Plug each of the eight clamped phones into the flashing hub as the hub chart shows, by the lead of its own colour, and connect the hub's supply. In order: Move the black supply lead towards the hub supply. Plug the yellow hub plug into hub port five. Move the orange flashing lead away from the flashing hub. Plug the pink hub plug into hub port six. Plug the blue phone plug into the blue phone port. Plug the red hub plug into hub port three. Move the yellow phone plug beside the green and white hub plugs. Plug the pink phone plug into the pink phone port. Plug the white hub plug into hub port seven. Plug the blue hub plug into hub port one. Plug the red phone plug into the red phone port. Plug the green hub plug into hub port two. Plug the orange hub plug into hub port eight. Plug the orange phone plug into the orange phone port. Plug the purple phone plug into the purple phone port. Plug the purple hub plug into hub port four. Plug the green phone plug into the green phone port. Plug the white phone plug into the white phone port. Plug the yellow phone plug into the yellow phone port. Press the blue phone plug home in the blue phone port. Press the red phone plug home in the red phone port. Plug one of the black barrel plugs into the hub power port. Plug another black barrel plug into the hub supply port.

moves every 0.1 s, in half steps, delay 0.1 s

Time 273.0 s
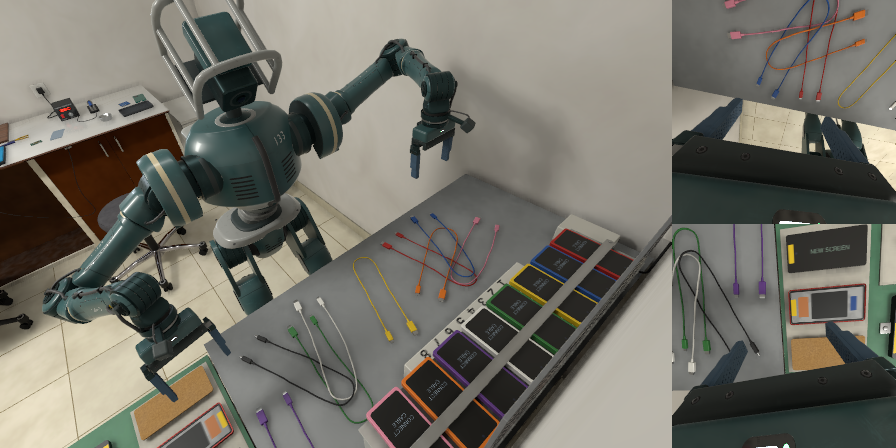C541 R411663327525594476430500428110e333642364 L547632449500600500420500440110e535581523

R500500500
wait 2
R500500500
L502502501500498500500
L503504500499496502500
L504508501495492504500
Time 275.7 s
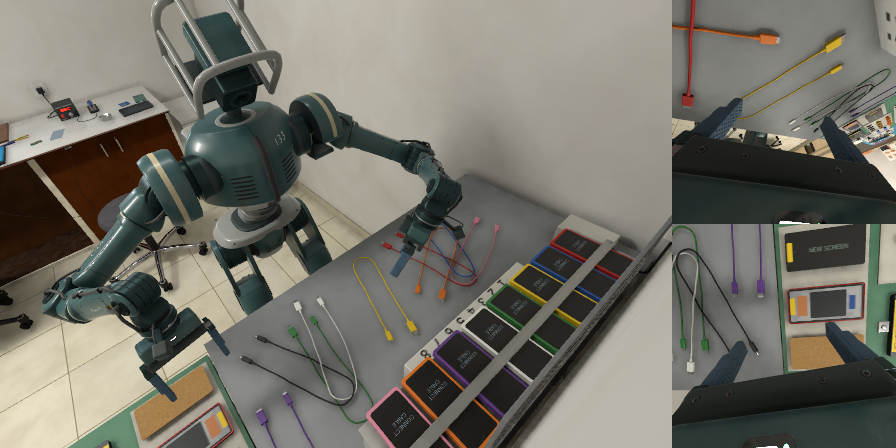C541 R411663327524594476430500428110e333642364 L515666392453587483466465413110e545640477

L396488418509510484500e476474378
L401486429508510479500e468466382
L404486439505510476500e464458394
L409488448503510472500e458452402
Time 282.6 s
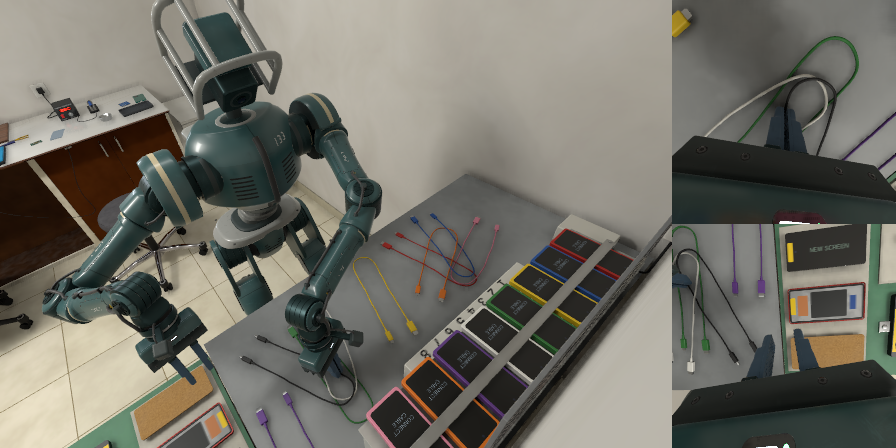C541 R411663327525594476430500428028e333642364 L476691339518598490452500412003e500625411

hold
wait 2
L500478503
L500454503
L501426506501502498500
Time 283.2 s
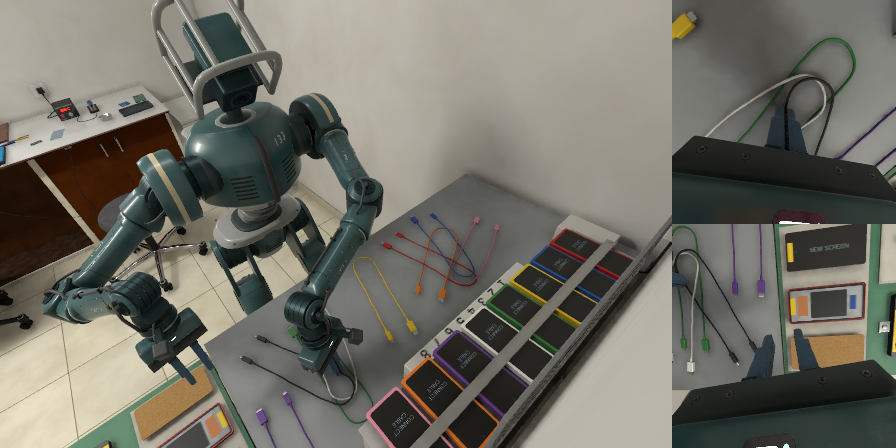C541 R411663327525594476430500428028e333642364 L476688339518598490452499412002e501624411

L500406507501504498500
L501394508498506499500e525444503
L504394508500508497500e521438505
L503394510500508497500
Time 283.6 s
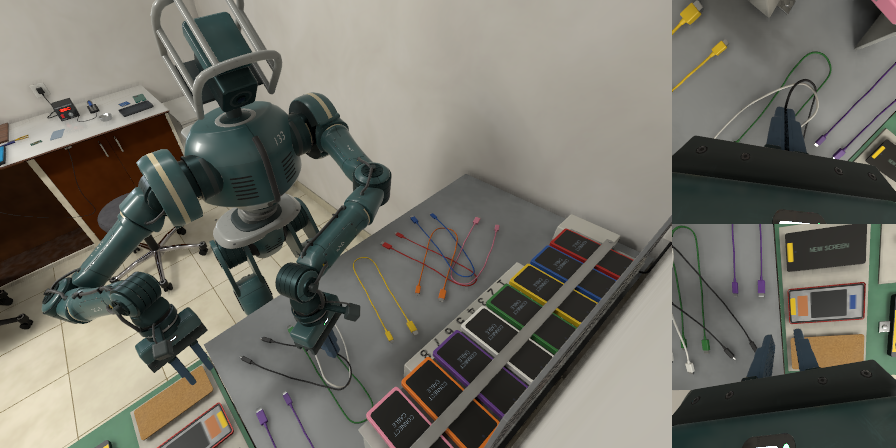C541 R411663327525594476430500428028e333642364 L477668341519597488449499414002e506615411

L502394511500508497500
L503394512498510496500
L503394512498510496500
L503394512498510496500e503440510
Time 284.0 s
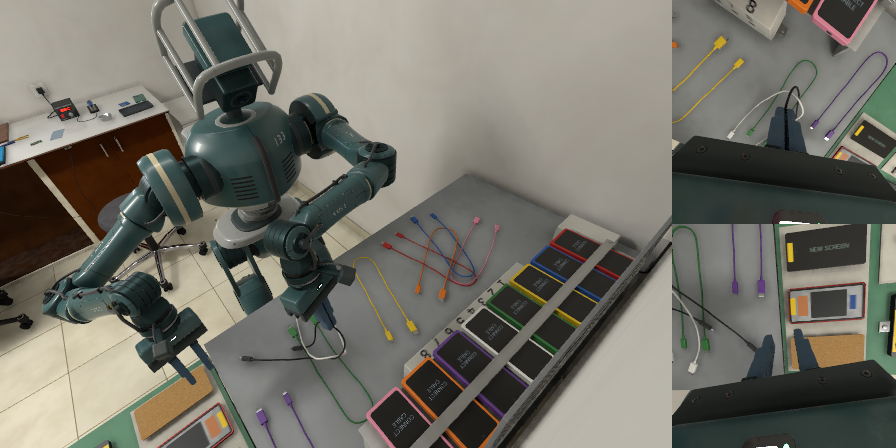C541 R411663327525594476430500428028e333642364 L477645343521597485443500418002e509603412

L503396512498510496500e498438509
L503396512497508498500e498438513
L505394514497508498500e494428518
L505392514498508496500e489424522
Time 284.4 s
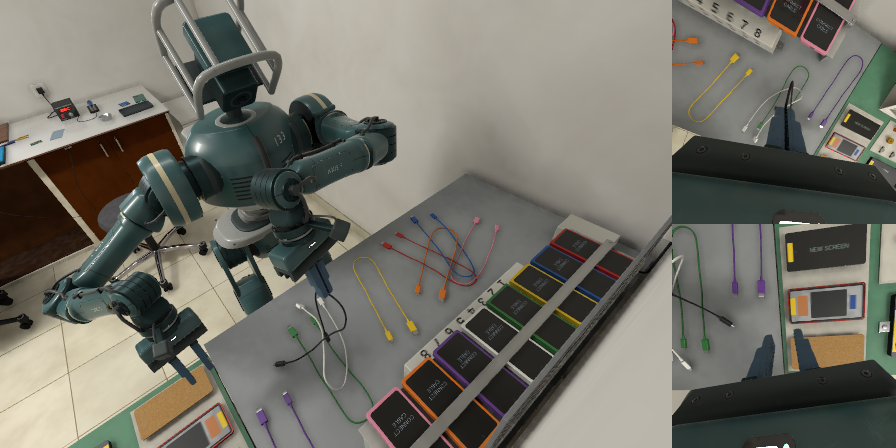C541 R411663327525594476430500428028e333642364 L478622346522596482438499422002e509590415

L502394514500508497500e481422523
L502404514498508499500e481432523
L503414512498506499500e479438525
L504438508e481456519
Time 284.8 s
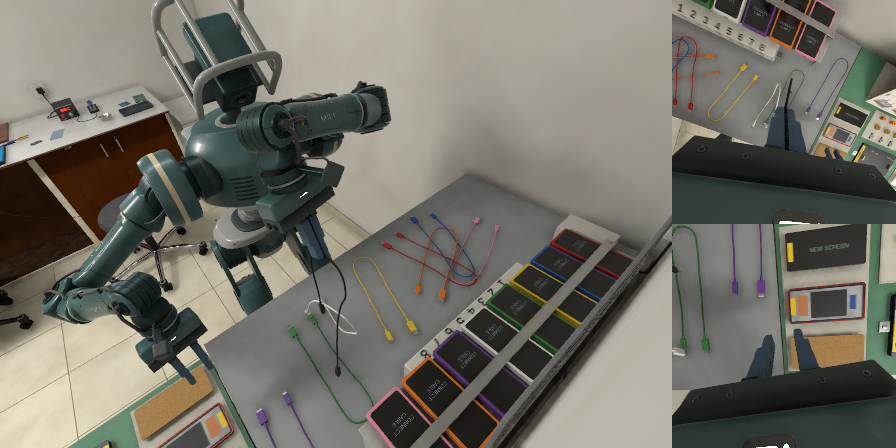C541 R411663327525594476430500428028e333642364 L479599349522595480433500426002e505570421

L500464503
L500482500
L500490500
L502496501498502499500
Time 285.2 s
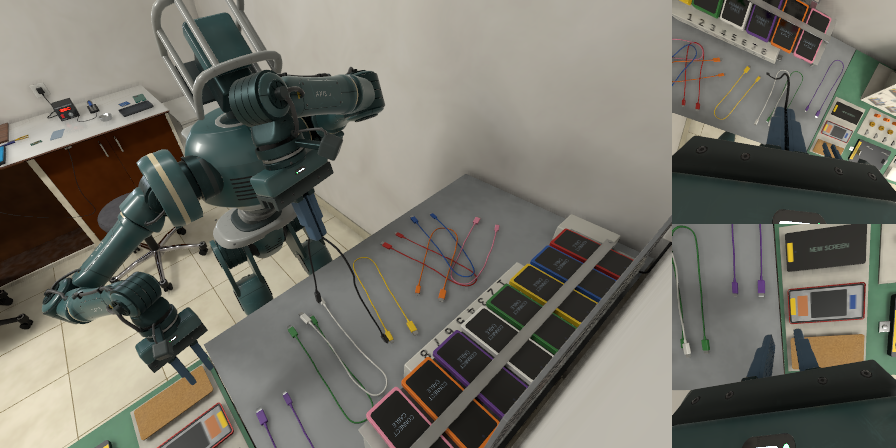C541 R411663327525594476430500428028e333642364 L479593350523595480432500426002e502567422

hold
L500500500500500500500
hold
hold
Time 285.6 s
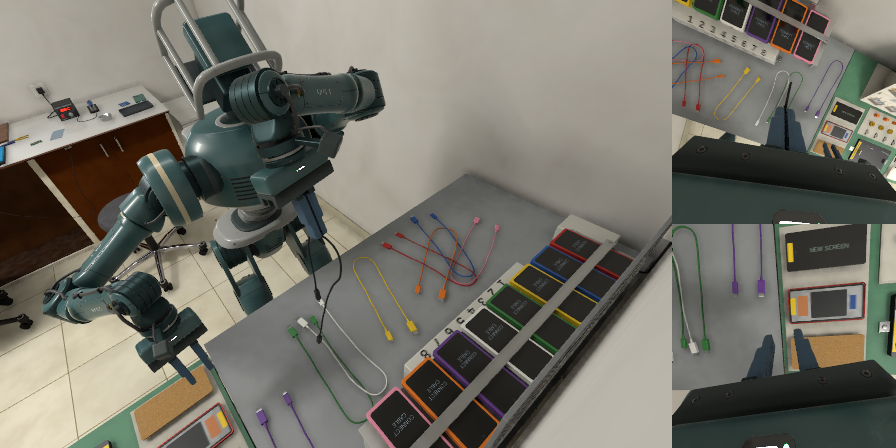C541 R411663327525594476430500428028e333642364 L479593350523595479432500427002e503567422

hold
hold
hold
hold
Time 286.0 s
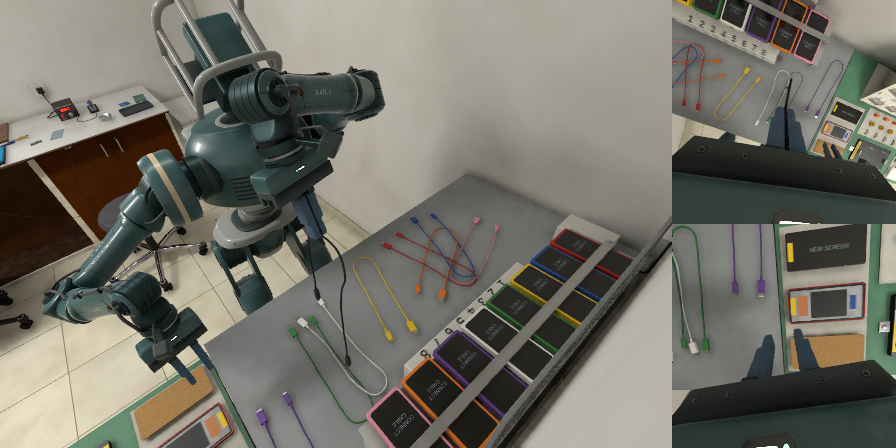C541 R411663327525594476430500428028e333642364 L479593350523595479432500427002e502567422

hold
hold
hold
hold
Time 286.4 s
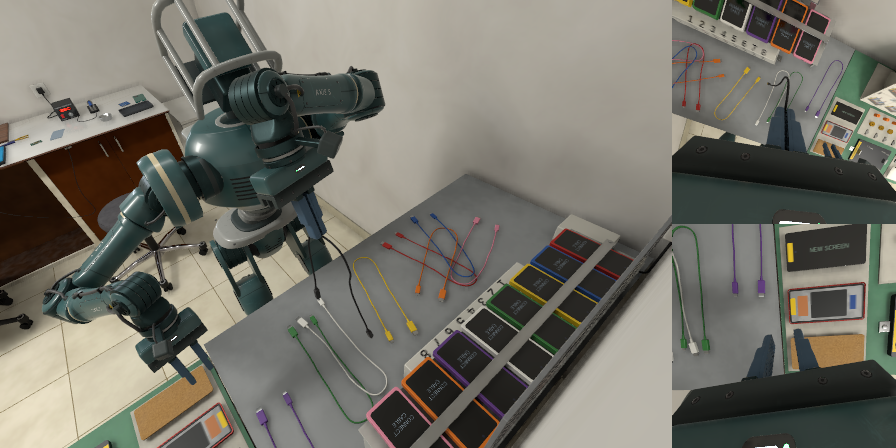C541 R411663327525594476430500428028e333642364 L479593350523595479432500427002e502567422

hold
hold
hold
hold
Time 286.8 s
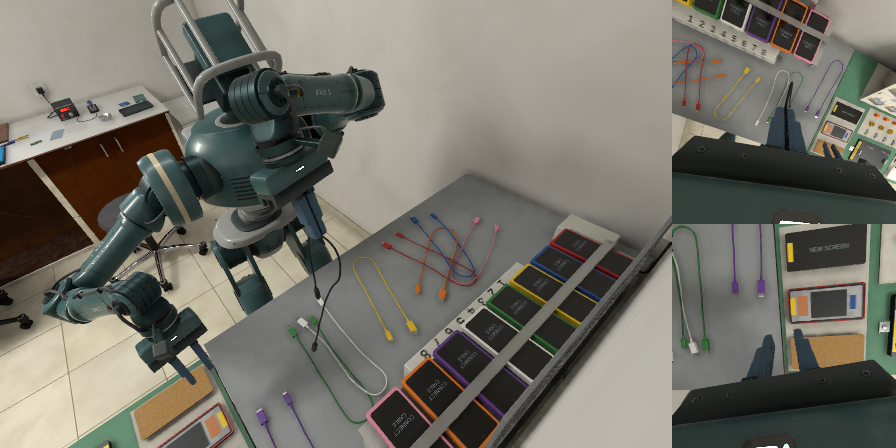C541 R411663327525594476430500428028e333642364 L479593350523595479432500427002e502567422

hold
hold
hold
hold
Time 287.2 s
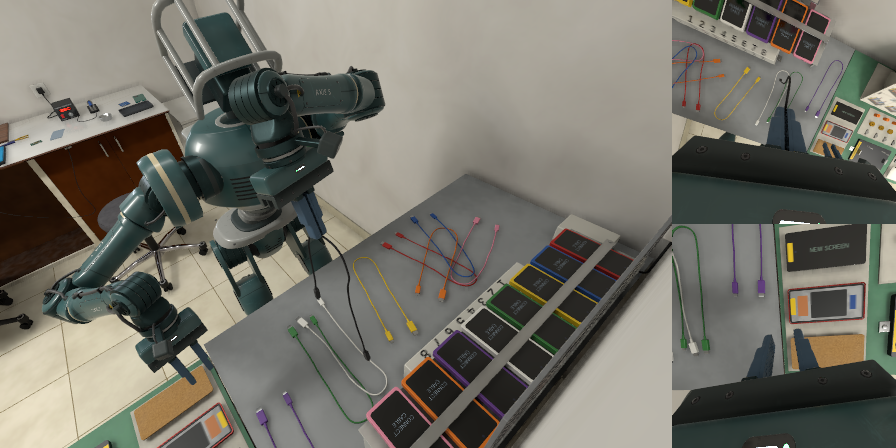C541 R411663327525594476430500428028e333642364 L479593350523595479432500427002e502567422

hold
hold
hold
hold
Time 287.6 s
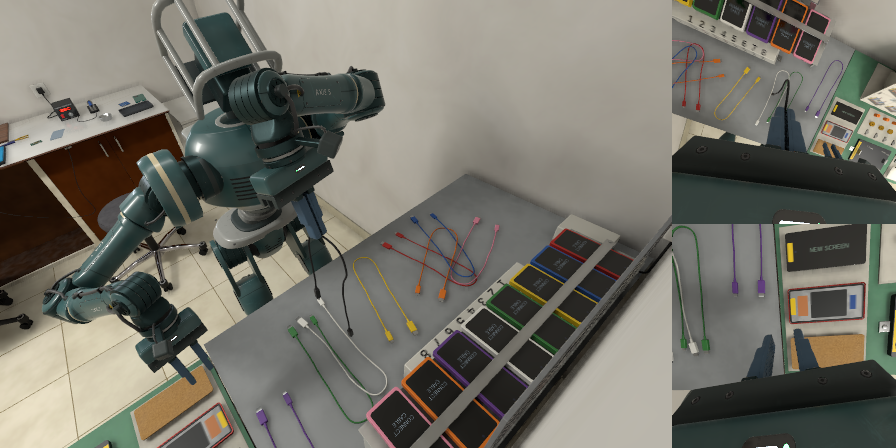C541 R411663327525594476430500428028e333642364 L479593350523595479432500427002e502567422

hold
hold
hold
hold
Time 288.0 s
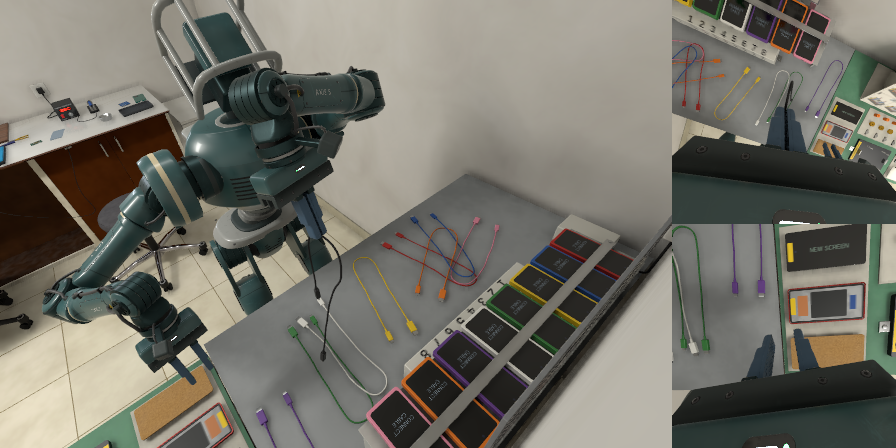C541 R411663327525594476430500428028e333642364 L479593350523595479432500427002e502567422

hold
hold
hold
hold
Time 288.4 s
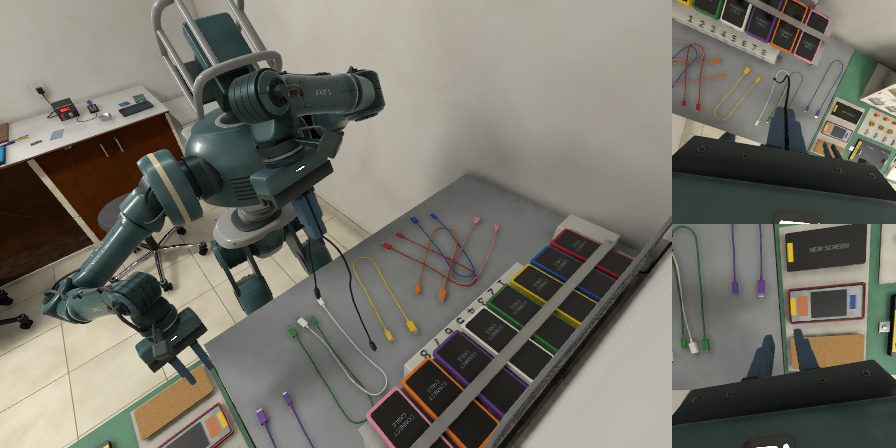C541 R411663327525594476430500428028e333642364 L479593350523595479432500427002e502567422

hold
hold
hold
hold
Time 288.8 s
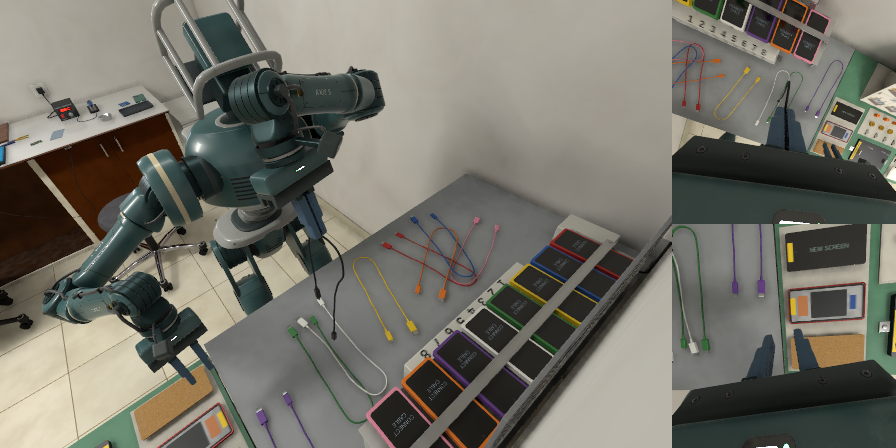C541 R411663327525594476430500428028e333642364 L479593350523595479432500427002e502567422

hold
hold
hold
hold
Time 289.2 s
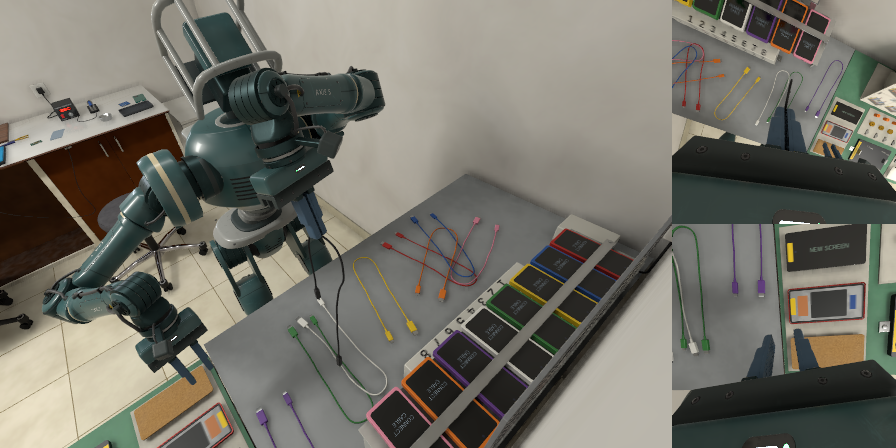C541 R411663327525594476430500428028e333642364 L479593350523595479432500427002e502567422

hold
hold
hold
hold
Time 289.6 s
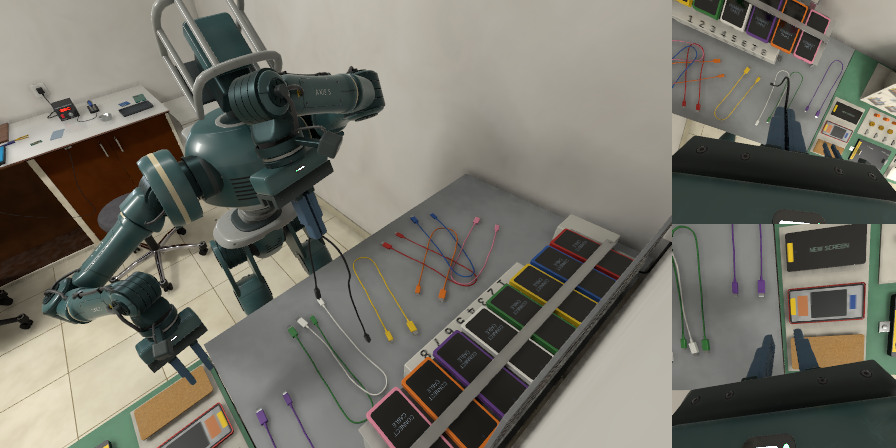C541 R411663327525594476430500428028e333642364 L479593350523595479432500427002e502567422

hold
hold
hold
hold
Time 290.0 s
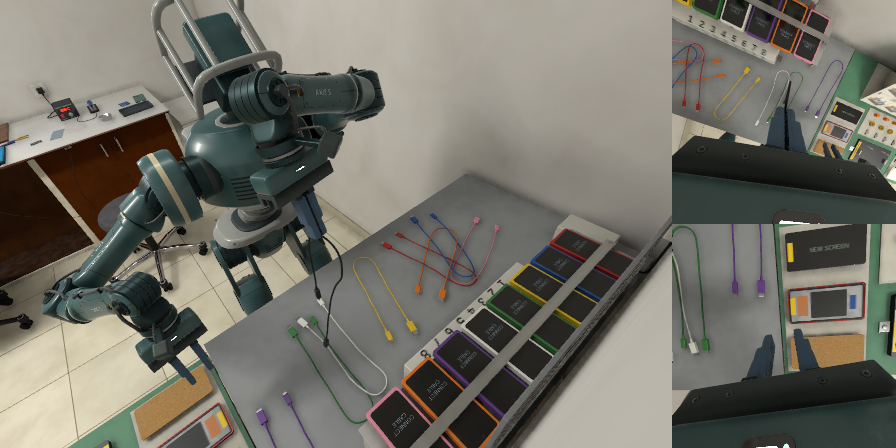C541 R411663327525594476430500428028e333642364 L479593350523595479432500427002e502567422

hold
hold
hold
hold
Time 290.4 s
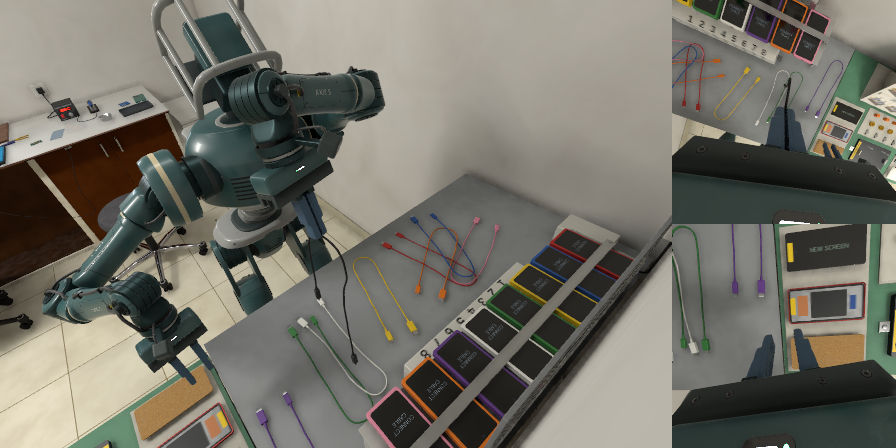C541 R411663327525594476430500428028e333642364 L479593350523595479432500427002e502567422

hold
hold
hold
hold
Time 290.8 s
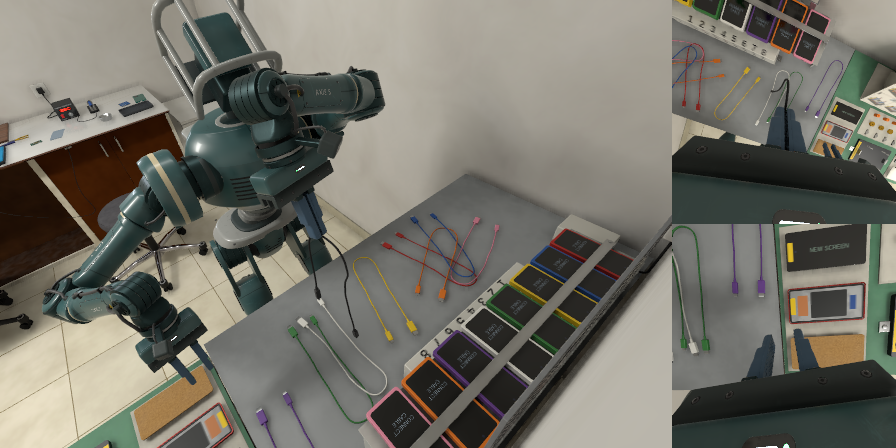C541 R411663327525594476430500428028e333642364 L479593350523595479432500427002e502567422

hold
hold
hold
hold
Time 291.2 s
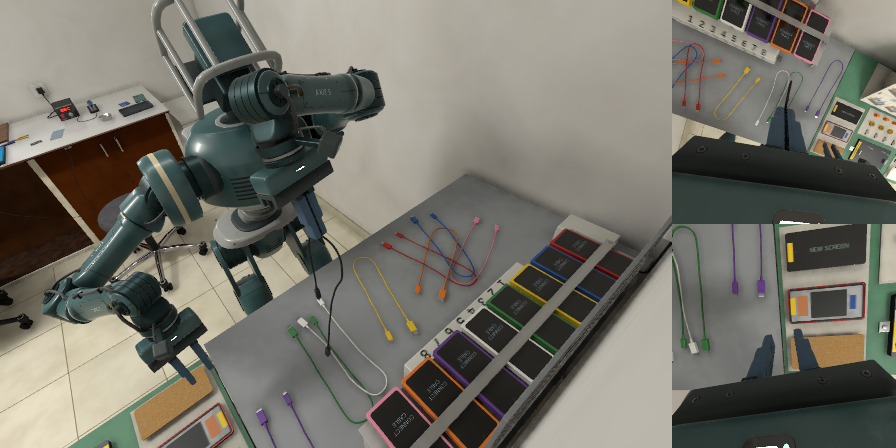C541 R411663327525594476430500428028e333642364 L479593350523595479432500427002e502567422

hold
hold
hold
hold
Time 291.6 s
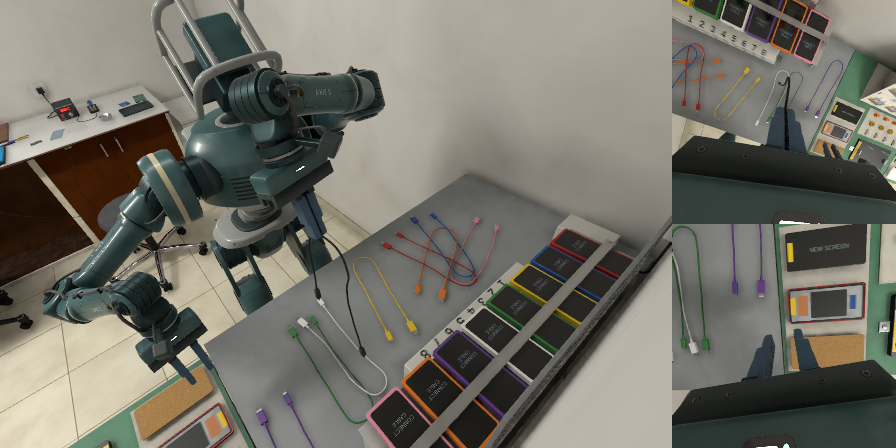C541 R411663327525594476430500428028e333642364 L479593350523595479432500427002e502567422

hold
hold
hold
hold
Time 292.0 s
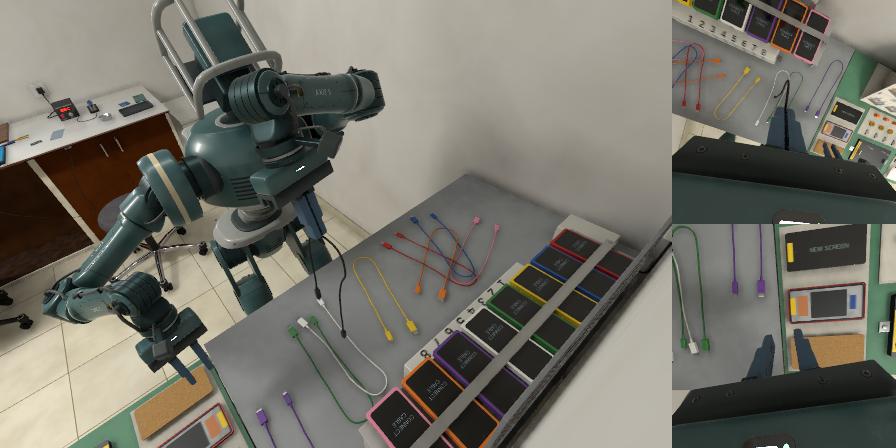C541 R411663327525594476430500428028e333642364 L479593350523595479432500427002e502567422

hold
hold
hold
hold
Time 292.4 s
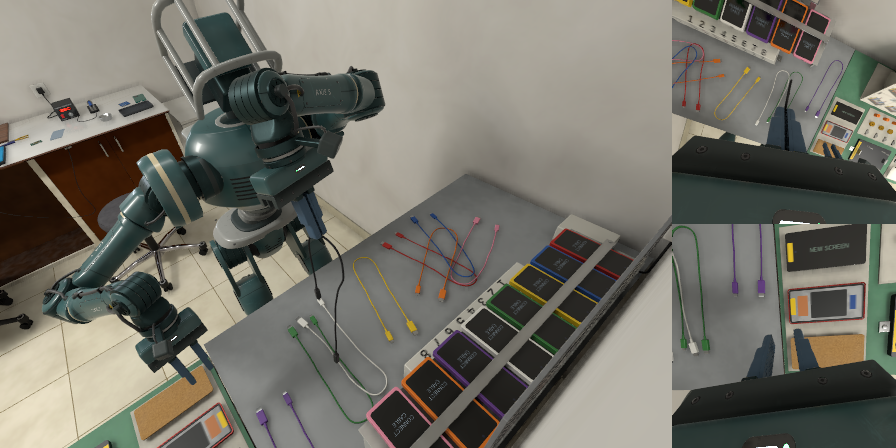C541 R411663327525594476430500428028e333642364 L479593350523595479432500427002e502567422

hold
hold
hold
hold
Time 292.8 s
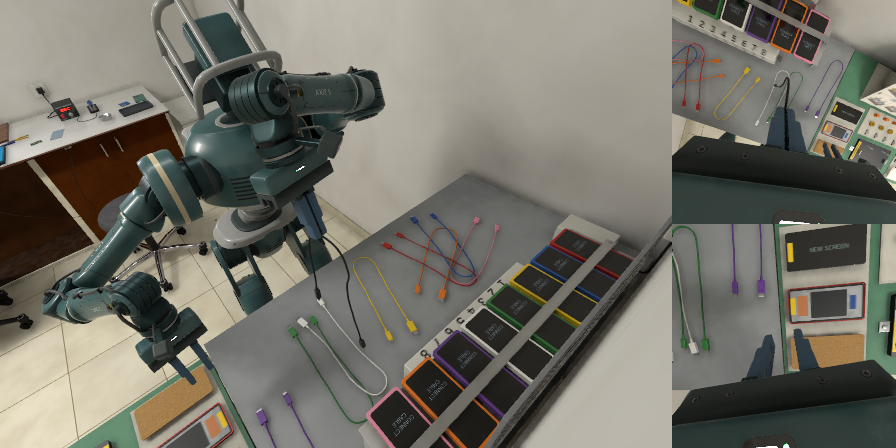C541 R411663327525594476430500428028e333642364 L479593350523595479432500427002e502567422

hold
hold
hold
hold
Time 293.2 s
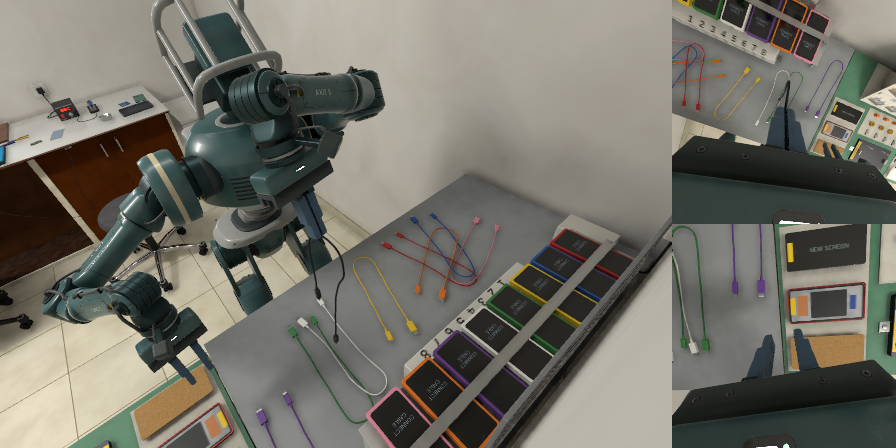C541 R411663327525594476430500428028e333642364 L479593350523595479432500427002e502567422

hold
hold
hold
hold
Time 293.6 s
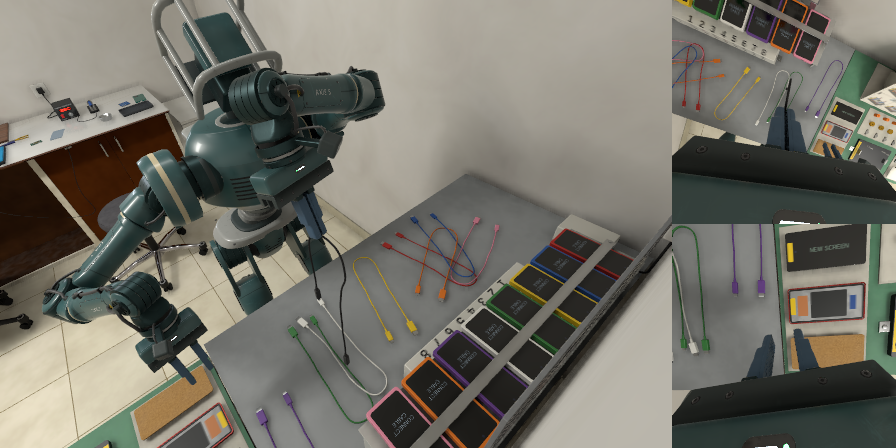C541 R411663327525594476430500428028e333642364 L479593350523595479432500427002e502567422

hold
hold
hold
hold
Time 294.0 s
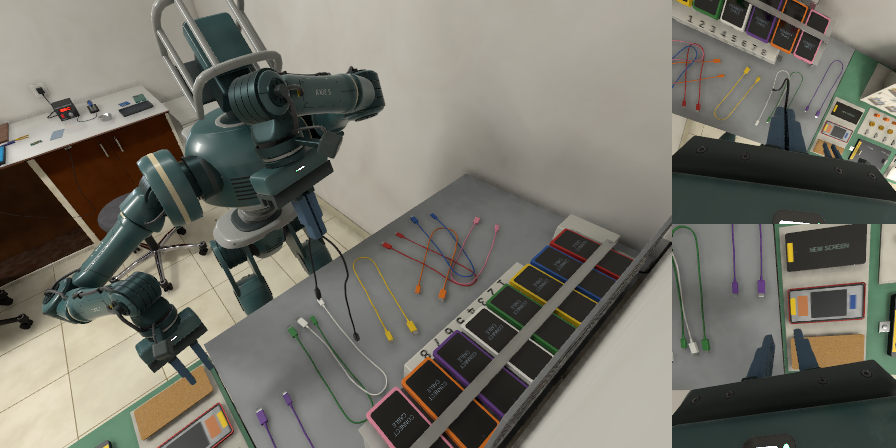C541 R411663327525594476430500428028e333642364 L479593350523595479432500427002e502567422

hold
hold
hold
hold
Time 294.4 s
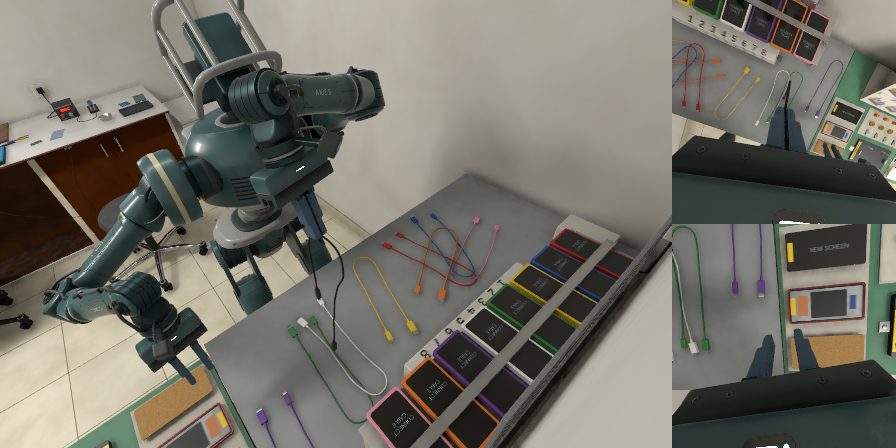C541 R411663327525594476430500428028e333642364 L479593350523595479432500427002e502567422

hold
hold
hold
hold
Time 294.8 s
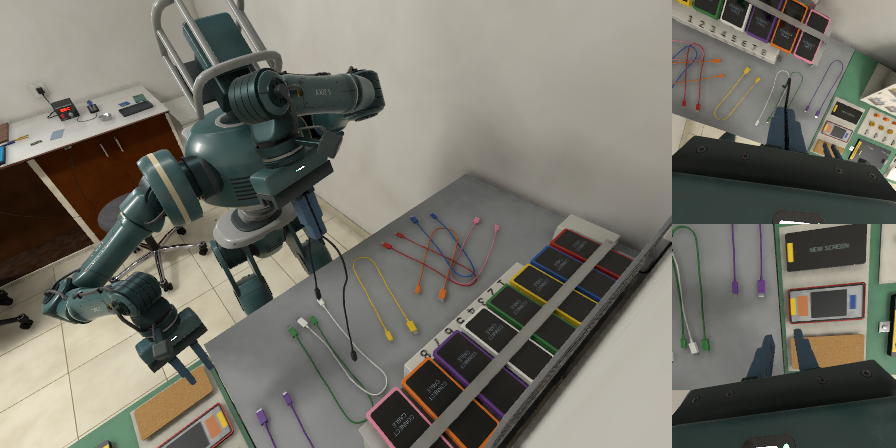C541 R411663327525594476430500428028e333642364 L479593350523595479432500427002e502567422

hold
hold
hold
hold
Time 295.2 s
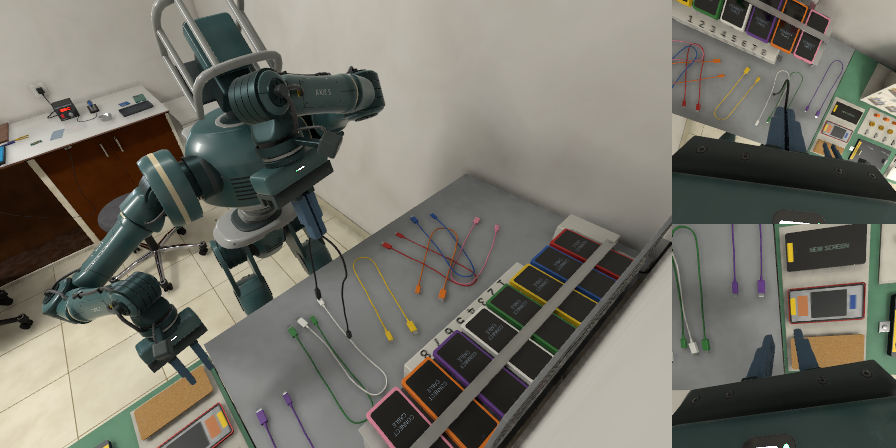C541 R411663327525594476430500428028e333642364 L479593350523595479432500427002e502567422

hold
L518500513
L539502529498500499500e546490532
L563502546497502498500e568482553
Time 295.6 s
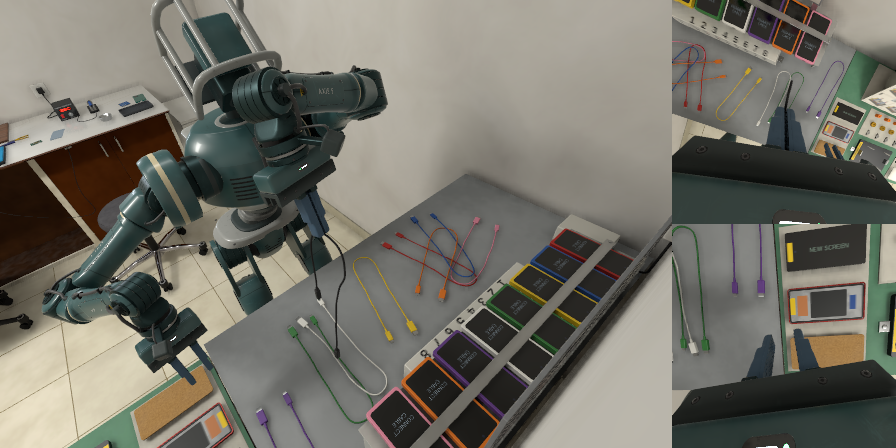C541 R411663327525594476430500428028e333642364 L482593352523595479432500427002e504567423

L579500558e580490564
L586500562497502498500e583502569
L588502563498504496500e578510570
L588502563498504496500e570512574
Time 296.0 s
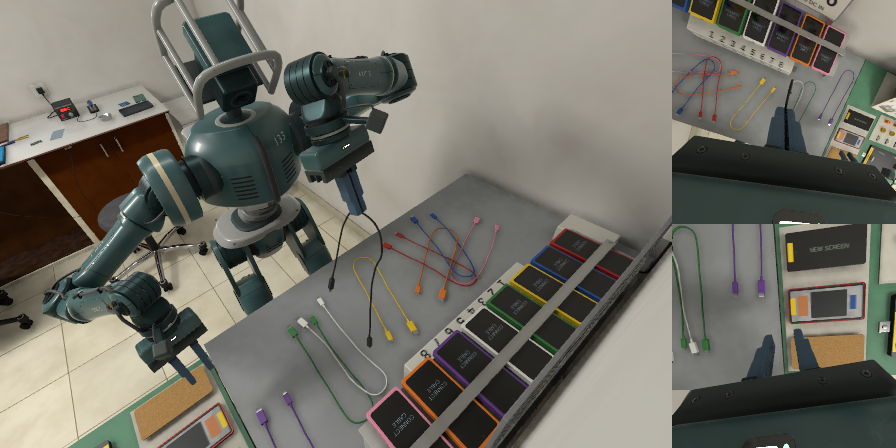C541 R411663327525594476430500428028e333642364 L498593364525594475431499428002e520565436

L588502563496504495500
L590502564496504495500
L587502564496504495500
L587502564496504495500
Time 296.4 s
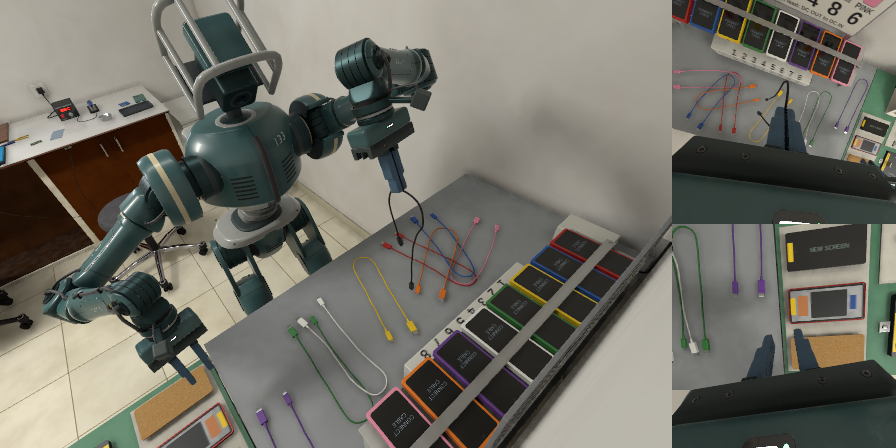C541 R411663327525594476430500428028e333642364 L517594378527592472428500430002e535569453

L587502564495504494500e540526587
L590502564495504494500e533526587
L590502564494504495500e527530585
L588502563495504496500
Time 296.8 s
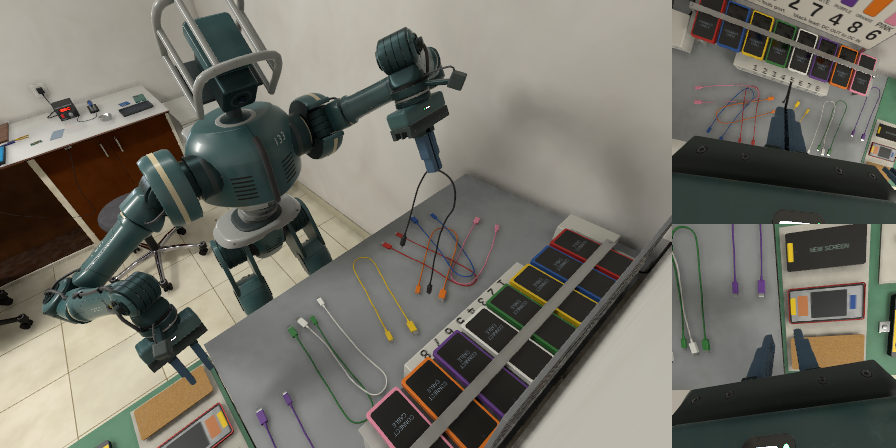C541 R411663327525594476430500428028e333642364 L539594393530589466426499433002e545577476

L587502564496504495500
L587502564495504494500
L588502563495504494500
L588502563494504495500
